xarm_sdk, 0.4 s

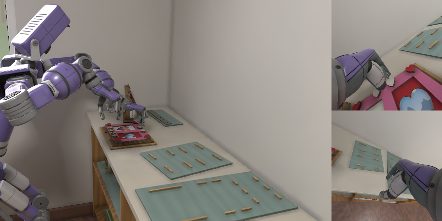R 401 -360 252, 0 0 -100, 94 -34 0, 27, tips 15 18 125, 15 76 126, 6 43 74, -10 40 66. L 648 -1 80, 31 -14 -94, -93 15 -33, 0, tips 21 -44 80, 17 -47 124, 6 -44 74, -10 -40 66. Base. Camera 149 -1601 661, 35 89 -29, 93 -35 4
right.set_servo_cartesian([400.5, -359.7, 252.1, -180.0, 0.1, 70.3])
right.set_gripper_position(242)
right.move_thumb(14.8, 17.5, 124.8)
right.move_index(15.4, 76.3, 125.7)
right.move_middle(6.4, 43.3, 74.4)
right.move_ring(-9.8, 40.2, 65.8)
left.set_servo_cartesian([648.3, -1.2, 79.8, -160.5, -4.8, -100.8])
left.set_gripper_position(0)
left.move_thumb(21.4, -44.4, 80.0)
left.move_index(17.4, -46.8, 124.2)
left.move_middle(6.1, -43.7, 74.4)
left.move_ring(-9.8, -40.4, 66.1)
base.move(0.0, 0.0, 0.0)

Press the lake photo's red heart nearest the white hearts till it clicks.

right.set_servo_cartesian([400.6, -359.7, 252.1, -180.0, 0.1, 70.3])
right.move_thumb(14.7, 17.7, 124.8)
right.move_index(15.4, 76.2, 125.7)
right.move_middle(5.7, 43.3, 74.0)
left.set_servo_cartesian([649.5, -54.1, 80.2, -160.5, -5.3, -115.0])
left.move_thumb(22.2, -44.1, 80.8)
left.move_index(17.2, -47.4, 124.7)
left.move_middle(6.2, -43.7, 74.3)
left.move_ring(-9.9, -40.0, 66.4)
